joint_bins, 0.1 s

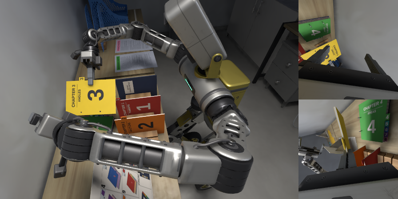R joints 109 46 -90 83 -42 62 46, 523 -94 248, 17 80 -57, -10 -56 -82, 3. L joints -43 140 52 72 -19 47 -105, 600 163 331, 53 -69 -49, 64 -6 77, 110. Torso joints 242. Base. Camera 382 503 728, -12 -67 -74, -97 23 -5

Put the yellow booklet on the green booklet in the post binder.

110 129 135 125 137 117 110 0 128 128 128 128 128 128 128 255 128 128 128 128
